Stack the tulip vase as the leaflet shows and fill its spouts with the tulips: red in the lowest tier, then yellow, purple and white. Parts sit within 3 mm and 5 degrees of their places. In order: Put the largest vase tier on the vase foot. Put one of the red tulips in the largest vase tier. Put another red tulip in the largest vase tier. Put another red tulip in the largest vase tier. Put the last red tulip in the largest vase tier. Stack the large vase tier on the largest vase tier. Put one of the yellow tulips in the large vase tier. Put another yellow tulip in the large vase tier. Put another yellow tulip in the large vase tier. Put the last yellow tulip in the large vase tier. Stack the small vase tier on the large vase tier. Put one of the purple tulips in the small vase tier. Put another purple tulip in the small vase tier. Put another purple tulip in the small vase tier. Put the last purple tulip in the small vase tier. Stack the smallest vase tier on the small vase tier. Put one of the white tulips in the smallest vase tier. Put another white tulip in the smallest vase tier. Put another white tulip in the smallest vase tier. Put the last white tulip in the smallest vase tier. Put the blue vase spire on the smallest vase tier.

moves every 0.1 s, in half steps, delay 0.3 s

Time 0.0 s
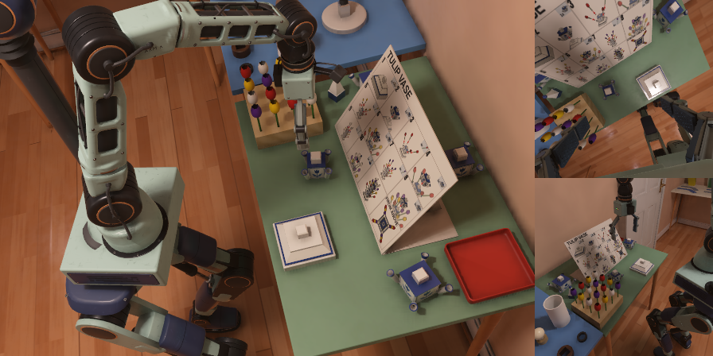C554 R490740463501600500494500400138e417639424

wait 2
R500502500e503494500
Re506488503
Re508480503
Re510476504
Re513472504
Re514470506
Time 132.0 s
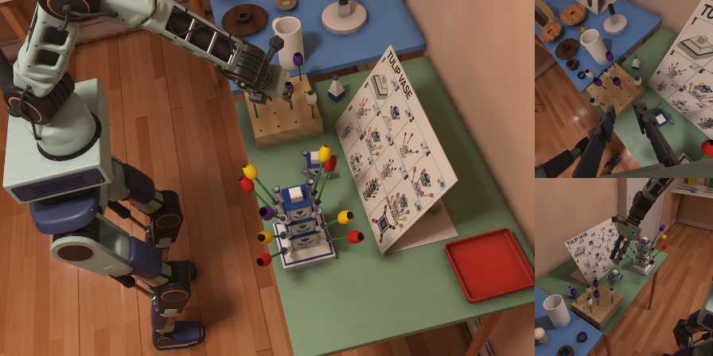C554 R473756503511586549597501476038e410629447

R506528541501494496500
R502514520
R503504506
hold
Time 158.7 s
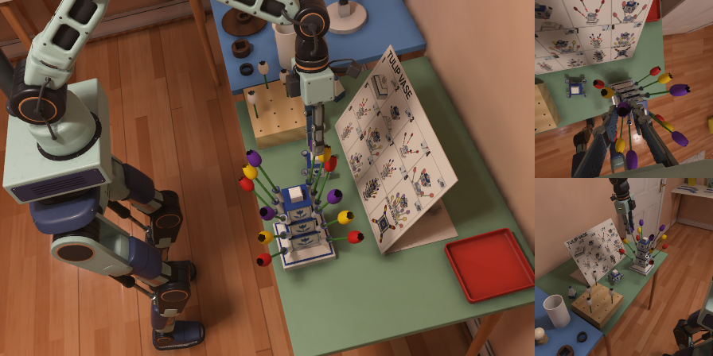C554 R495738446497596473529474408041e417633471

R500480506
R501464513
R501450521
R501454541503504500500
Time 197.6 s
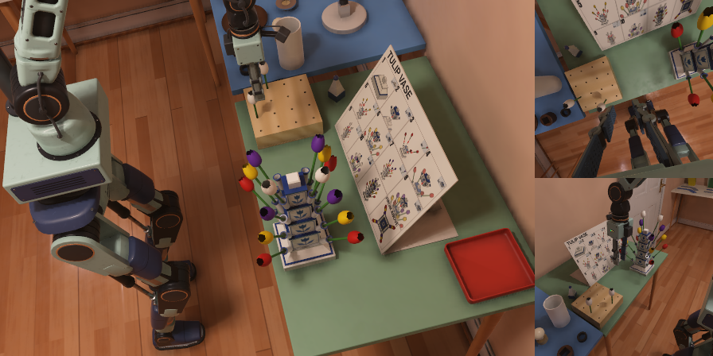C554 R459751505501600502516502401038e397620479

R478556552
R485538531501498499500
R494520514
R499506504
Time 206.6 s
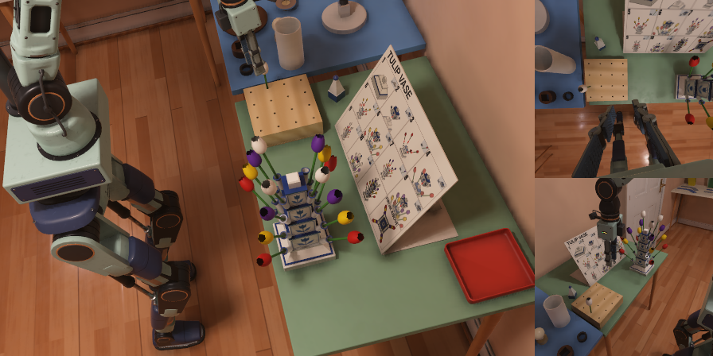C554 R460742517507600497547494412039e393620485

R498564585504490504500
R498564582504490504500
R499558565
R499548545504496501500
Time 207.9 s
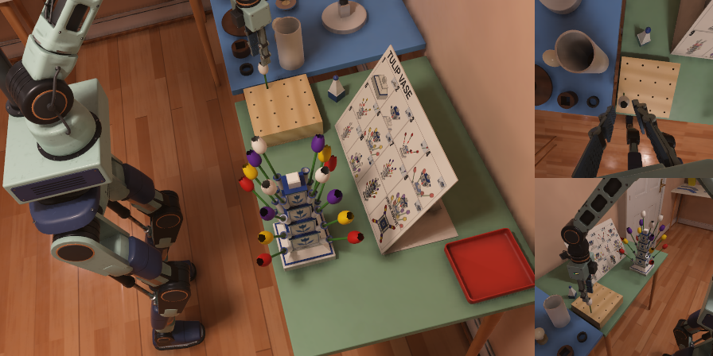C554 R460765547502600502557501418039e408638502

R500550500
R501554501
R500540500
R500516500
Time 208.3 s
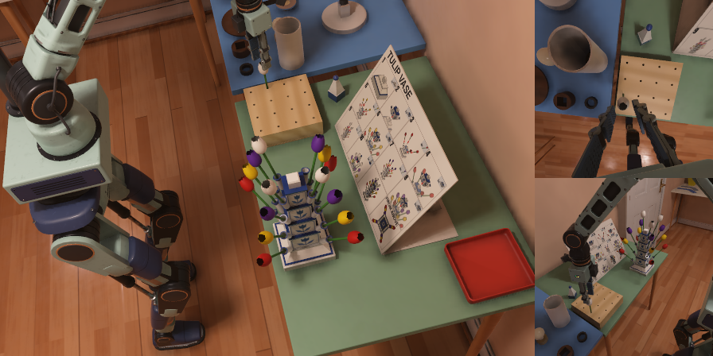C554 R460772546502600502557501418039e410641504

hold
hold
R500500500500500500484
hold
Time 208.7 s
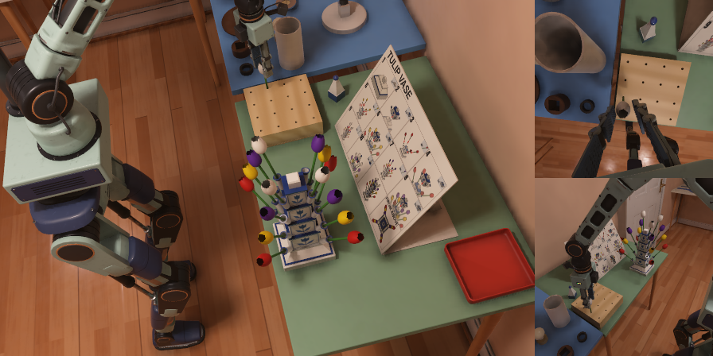C554 R460777546502600502557501418039e412644505

hold
hold
R500498500
R500484500
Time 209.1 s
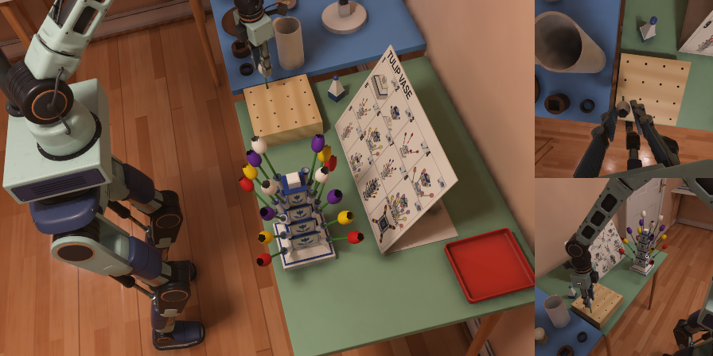C554 R460777546502600502557501418028e412644505

R500466500500500500494
R500440500
R500422497
R506414483499502501500
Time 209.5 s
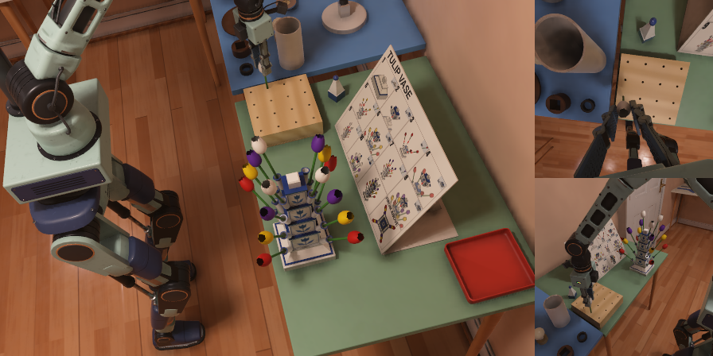C554 R459772546502600502557500418027e411642505

R512414463496504501500
R520418440494508503500
R523424425493508504500
R526430417494508506500
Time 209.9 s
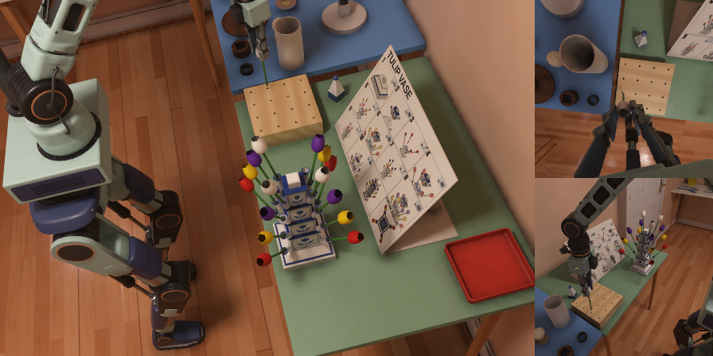C554 R461756543502600501556500417027e405633498

R528436414493510504500
R529440411493510504500
R530444410493510504500
R531446409491510503500
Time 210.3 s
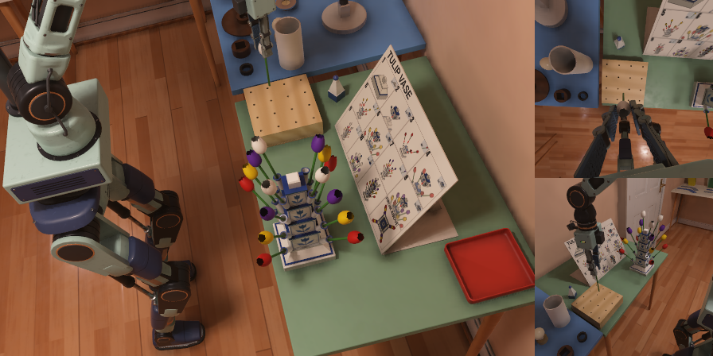C554 R466740525499600497550497414027e401626489

R530450407490512504500
R529448406490512504500
R527446404491512505500
R529448406493510504500
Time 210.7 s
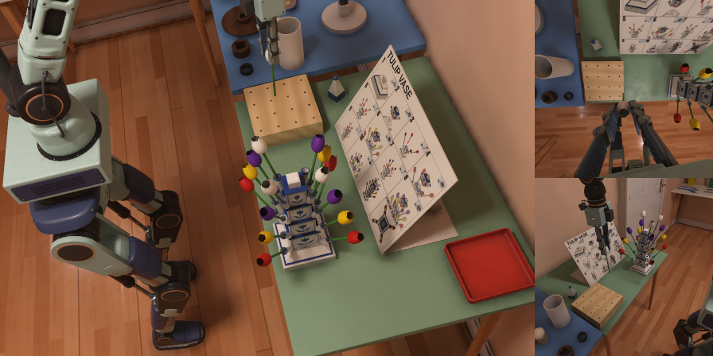C554 R473727503496599490542493410027e400623482

R531450406491510503500
R531454406491510503500
R536458402491510503500
R539466399493508504500
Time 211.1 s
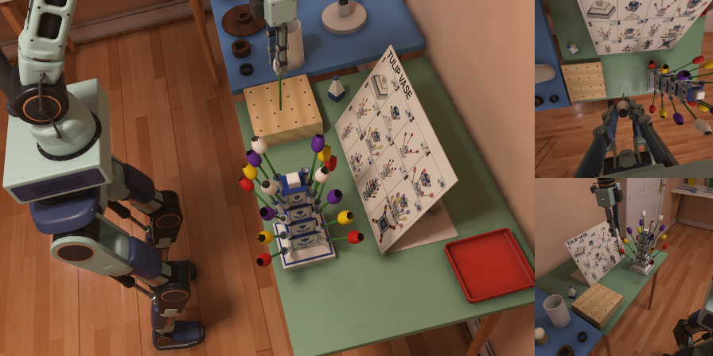C554 R480715482492599486535489407027e402622476

R540472400494508503500
R542480399494508503500
R539492402494506500500
R530508419496504501500
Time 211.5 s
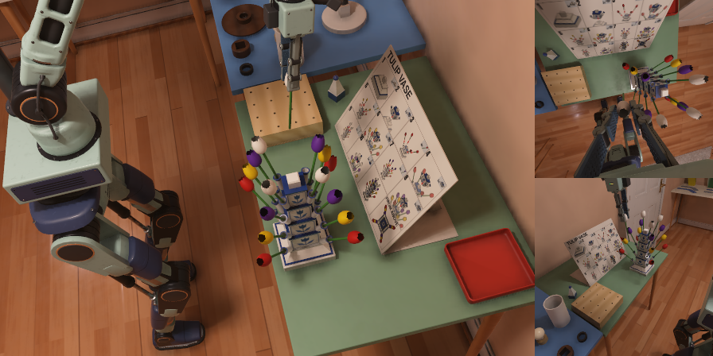C554 R487709463489598482530486406027e408626471

R517516439497502500500
R508514468
R502508487
hold
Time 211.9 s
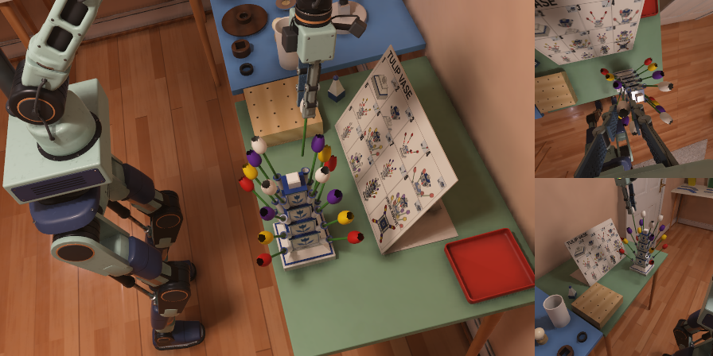C554 R493709445486597480527485405027e415631465

hold
hold
hold
hold
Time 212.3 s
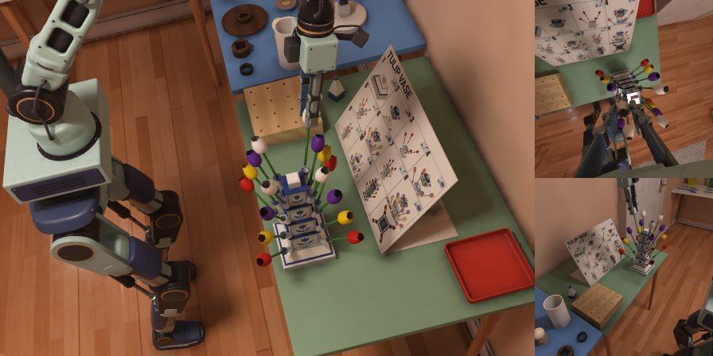C554 R493710444487597480527484405027e415631465

R500510497499500499500
R500522494
R497532491
R495536491
R495538491
R496536493
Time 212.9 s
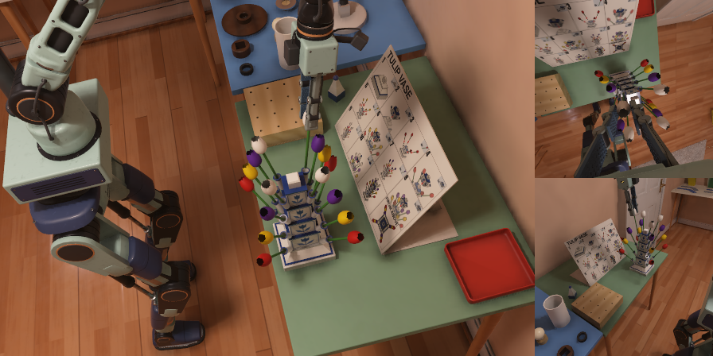C554 R493713443488597479527483405027e415631465

R497524494
R499512499
hold
R500502500
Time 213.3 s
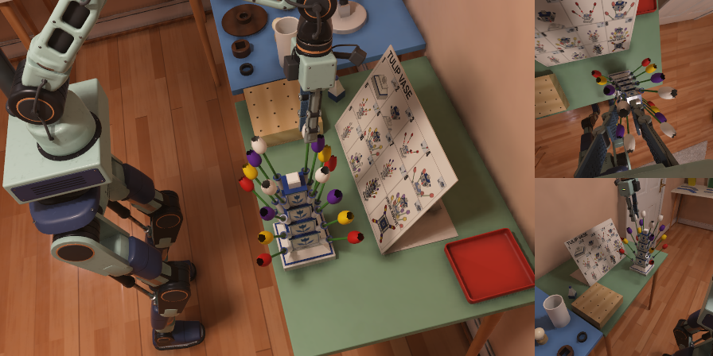C554 R492722441488597479527483405027e416632465

hold
hold
R500500500500500500516
hold
hold
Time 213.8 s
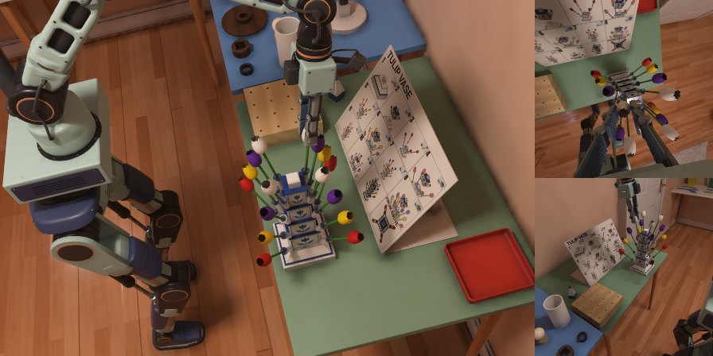C554 R492722441488597479527483405027e416632465

hold
R501492501
R501478504
R505462511
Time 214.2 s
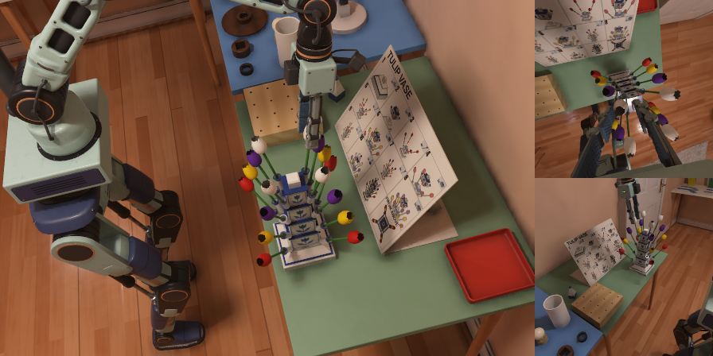C554 R492722441488597479527483405043e416632465

R508448523500498500500
R513448546501496499500
R517462575504492496500
R518486597507488496506
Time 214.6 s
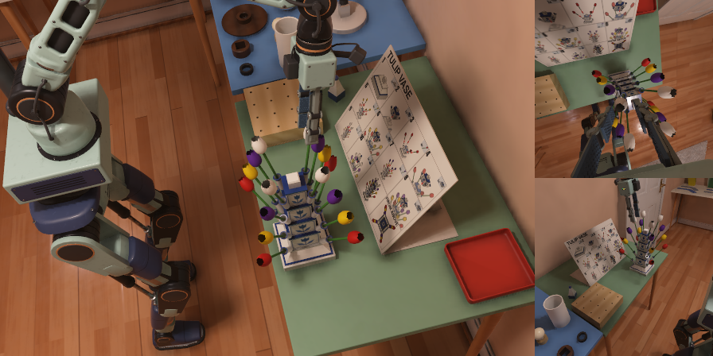C554 R493715443488597479527483405043e415631465

R516514601509488495500
R515540599509488495500
R511556595509486495500
R510564591509486495500
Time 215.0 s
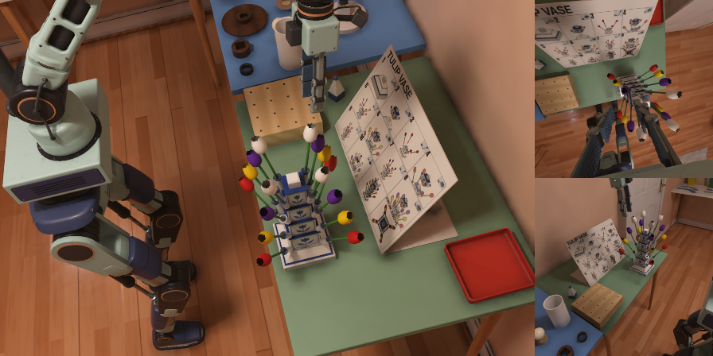C554 R497711462493598483534486407049e414631470

R508568586510488493500
R508570584510490493500
R506574584509488495500
R508574584509488495500
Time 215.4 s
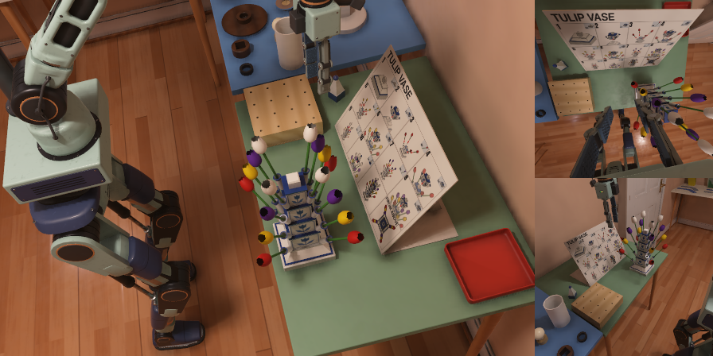C554 R499722480497599487541490410049e416633476

R507570582510488493500
R508570581510488493500
R508570581509488495500
R508572584507488493500
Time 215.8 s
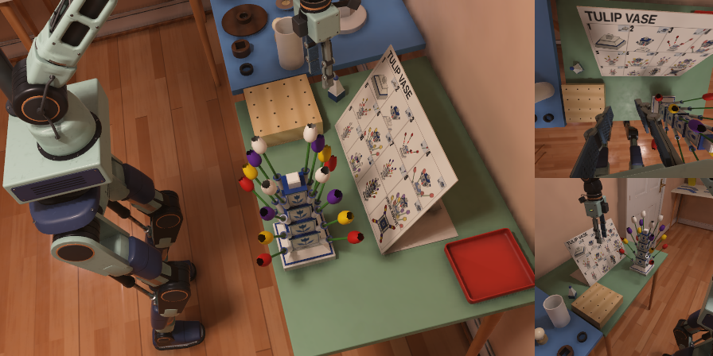C554 R500738498502600494549494413049e420639482

R508572581509488492500
R508572581510486493500
R510574579510486493500
R511576578510488493500
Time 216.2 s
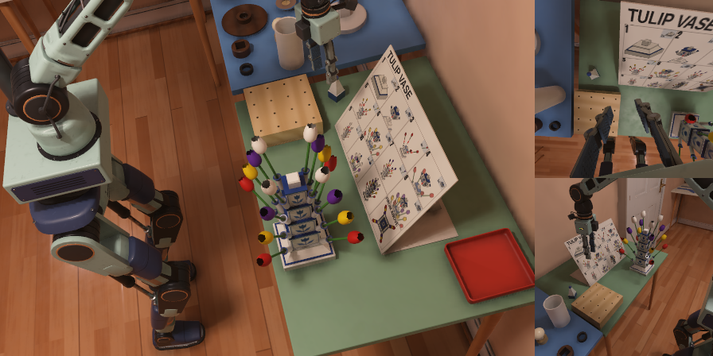C554 R502756518507600501557497418049e424647488

R508578575510488493500
R509572567509490495500
R509560550506492494500
R508542531
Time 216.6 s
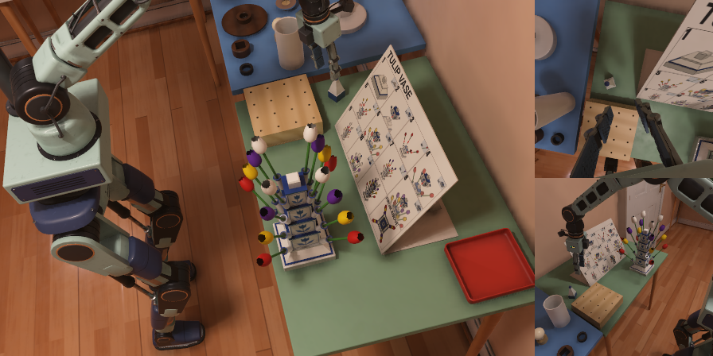C554 R504773535511599508565499424049e429659495

R503520514503498497500
R501506504
hold
hold
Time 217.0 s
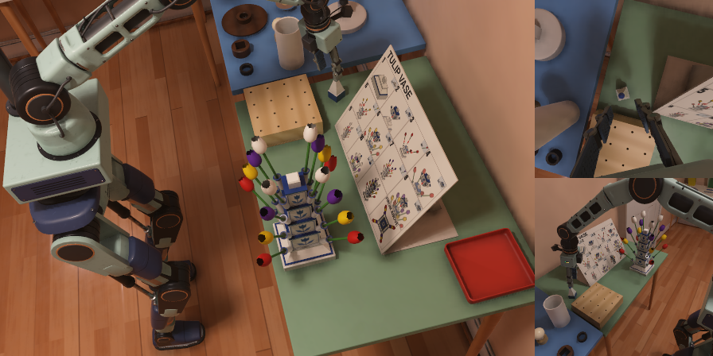C554 R506782543512599511568500426049e431667498

hold
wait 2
R503512500
R504528501500502500500
R507550504
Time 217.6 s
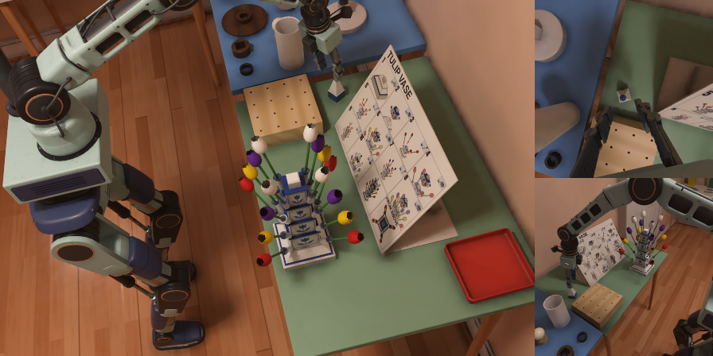C554 R506782543513598512568500427049e432667498

R508560509
R508570509
R511568509
R510564507
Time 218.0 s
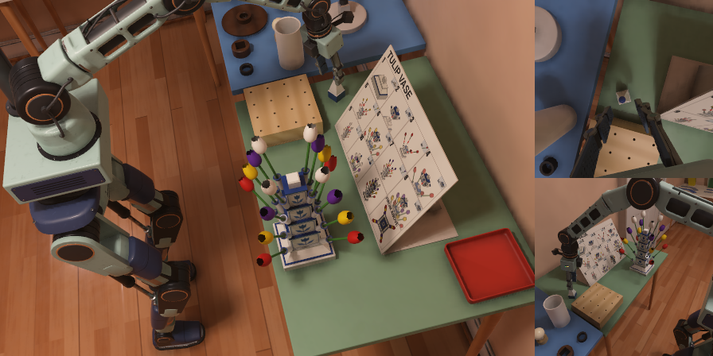C554 R507792544513599512567500426049e434675500

R508554506
R504534504
R503514503
hold
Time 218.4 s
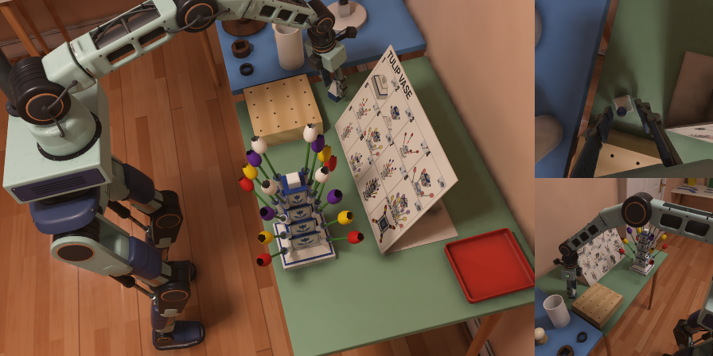C554 R509804545512599512567500426049e436688501

hold
R500500500501500499480
hold
hold
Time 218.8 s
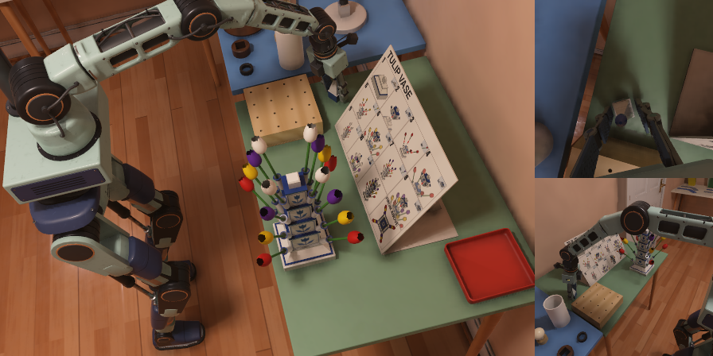C554 R509807546513598512567500426049e436690502

hold
R500498500
R500484500
R499464499500500500493
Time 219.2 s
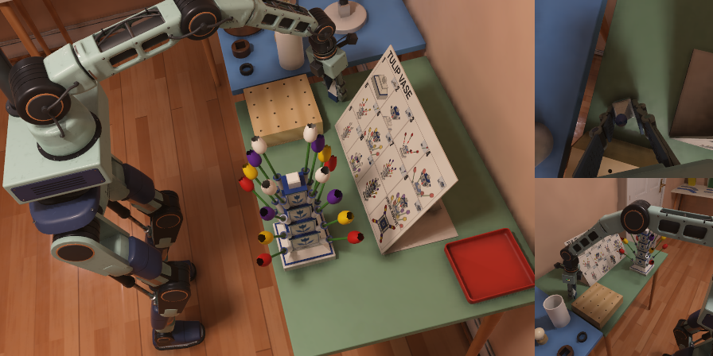C554 R509807546514598512567500426035e436690501

R497438494500502500504
R495418486
R485410464499504501500
R474412442499508501500
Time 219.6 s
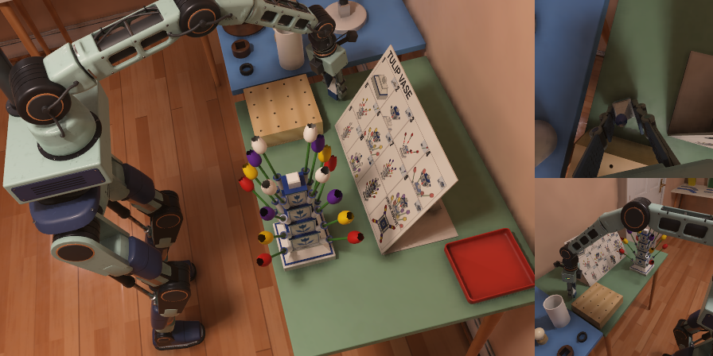C554 R509800545514598513567500426035e435683501

R469416427499512501500
R468420420500512503500
R469430416500512503500
R471434412499514501500
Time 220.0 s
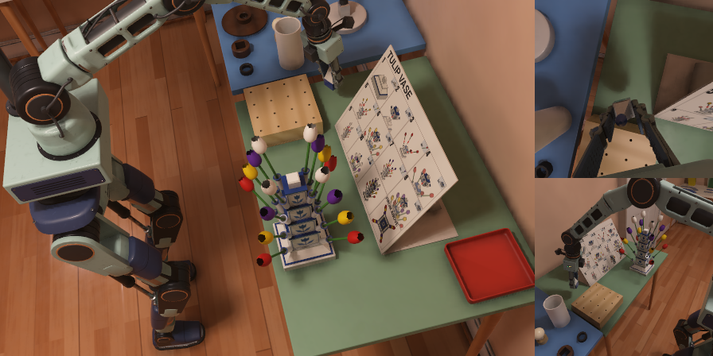C554 R505783536515598512564499423035e430660494

R471438409499514501500
R471440406500514503500
R468446403500514503500
R465450406499512501500
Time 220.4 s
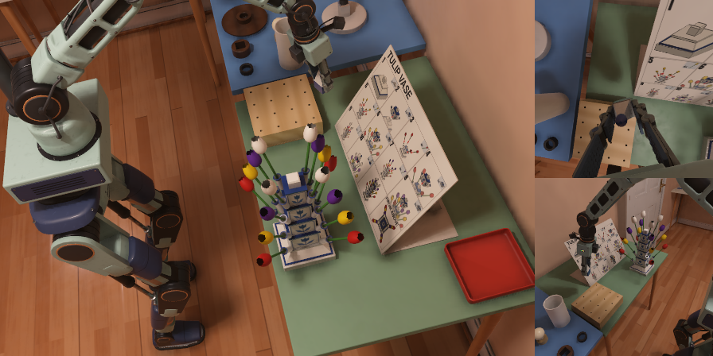C554 R498768518516598510556500417035e422642483

R459452406499512501500e450448465
R454452406499512501500e447450465
R451452406499512501500
R452454407500512503500
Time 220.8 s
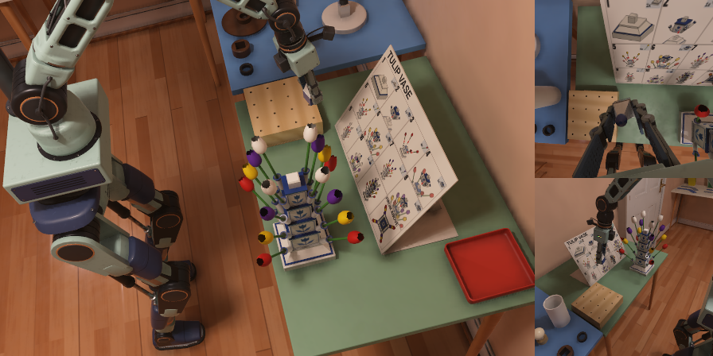C554 R491756498517598509548500412035e412630473

R459454406500512503500
R468452403500512503500
R479452401499512501500
R491452398499514501500
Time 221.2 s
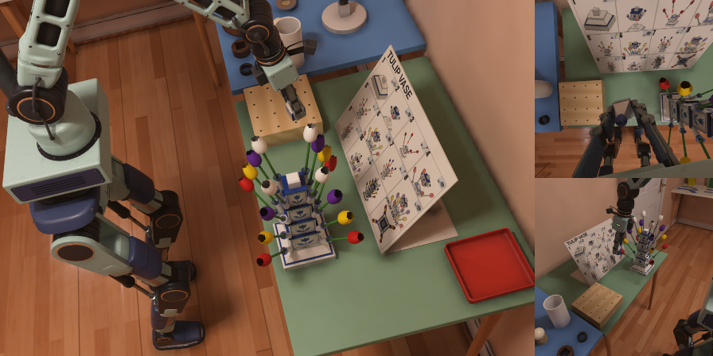C554 R480744475517598507538500408035e400620464

R501454397499514501500
R510456396499512501500
R517464397500512500500
R522472396500512500500
